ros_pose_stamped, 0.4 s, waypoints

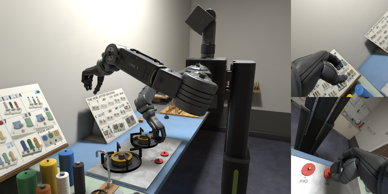R 254 111 120, -2 1 -100, -89 45 2, 29, tips 14 17 104, 20 59 105, 6 59 105, -8 36 47, -18 35 43. L 439 381 406, 34 -9 -94, -91 24 -35, 22, tips 13 -22 104, 20 -56 105, 5 -56 105, -8 -34 55, -18 -33 50. Base. Camera -47 1081 555, 35 -91 -21, -93 -36 0
right_pose: {position: {x: 0.2539, y: 0.1111, z: 0.1203}, orientation: {x: 0.525, y: -0.851, z: -0.011, w: 0.006}}
right_gripper: {position: 0.0290}
right_thumb: {thumb_x: 0.0138, thumb_y: 0.0171, thumb_z: 0.1042}
right_index: {index_x: 0.0199, index_y: 0.0587, index_z: 0.1050}
right_middle: {middle_x: 0.0056, middle_y: 0.0587, middle_z: 0.1052}
right_ring: {ring_x: -0.0081, ring_y: 0.0361, ring_z: 0.0470}
right_little: {little_x: -0.0184, little_y: 0.0348, little_z: 0.0427}
left_pose: {position: {x: 0.4395, y: 0.3814, z: 0.4056}, orientation: {x: -0.600, y: 0.780, z: -0.139, w: 0.109}}
left_gripper: {position: 0.0217}
left_thumb: {thumb_x: 0.0126, thumb_y: -0.0221, thumb_z: 0.1044}
left_index: {index_x: 0.0197, index_y: -0.0564, index_z: 0.1054}
left_middle: {middle_x: 0.0052, middle_y: -0.0563, middle_z: 0.1054}
left_ring: {ring_x: -0.0085, ring_y: -0.0337, ring_z: 0.0550}
left_little: {little_x: -0.0181, little_y: -0.0329, little_z: 0.0496}
base: {forward: 0.0000, left: 0.0000, turn_left: 0.000}

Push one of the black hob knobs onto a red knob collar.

right_pose: {position: {x: 0.2415, y: 0.1353, z: 0.0816}, orientation: {x: 0.565, y: -0.825, z: -0.012, w: 0.007}}
right_gripper: {position: 0.0146}
right_thumb: {thumb_x: 0.0142, thumb_y: 0.0383, thumb_z: 0.0983}
right_index: {index_x: 0.0189, index_y: 0.0484, index_z: 0.1023}
right_middle: {middle_x: 0.0052, middle_y: 0.0473, middle_z: 0.1012}
right_ring: {ring_x: -0.0082, ring_y: 0.0362, ring_z: 0.0469}
right_little: {little_x: -0.0181, little_y: 0.0348, little_z: 0.0426}
left_pose: {position: {x: 0.4395, y: 0.3802, z: 0.4060}, orientation: {x: -0.601, y: 0.779, z: -0.141, w: 0.109}}
left_gripper: {position: 0.0221}
left_thumb: {thumb_x: 0.0121, thumb_y: -0.0214, thumb_z: 0.1044}
left_middle: {middle_x: 0.0055, middle_y: -0.0566, middle_z: 0.1047}
left_ring: {ring_x: -0.0085, ring_y: -0.0336, ring_z: 0.0547}
left_little: {little_x: -0.0179, little_y: -0.0329, little_z: 0.0497}
base: {forward: -0.0002, left: 0.0000, turn_left: 0.001}
